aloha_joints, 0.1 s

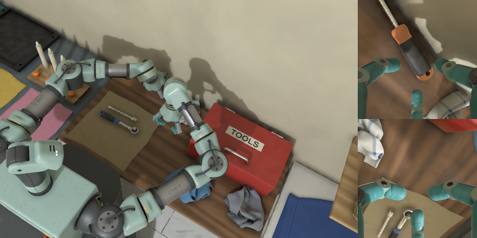R joints 92 33 -74 97 144 -136 -64, 510 -164 128, 0 0 -100, -100 1 0, 34, tips 0 -25 132, 21 12 132, -22 13 132. L joints 93 6 -94 62 -130 84 27, 695 -6 56, 44 -7 -90, 89 -13 44, 55, tips 0 36 147, 31 -18 147, -30 -18 147. Torso joints 239. Base. Camera -85 -412 1232, 49 18 -85, 49 -87 10
[1.617, 0.103, -1.640, 1.086, -2.277, 1.458, 0.479, 0.38, 0.000, 0.036, 0.147, 0.031, -0.018, 0.147, -0.030, -0.018, 0.147, 1.608, 0.572, -1.291, 1.686, 2.521, -2.372, -1.116, 0.24, 0.000, -0.025, 0.132, 0.021, 0.012, 0.132, -0.022, 0.013, 0.132, 0.239, 0.000, 0.000, 0.000]

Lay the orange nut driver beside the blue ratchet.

[1.612, 0.110, -1.639, 1.098, -2.292, 1.433, 0.482, 0.39, 0.000, 0.035, 0.147, 0.031, -0.018, 0.147, -0.031, -0.018, 0.147, 1.608, 0.572, -1.291, 1.686, 2.521, -2.372, -1.116, 0.24, 0.000, -0.025, 0.132, 0.021, 0.012, 0.132, -0.022, 0.013, 0.132, 0.240, 0.000, 0.000, 0.000]
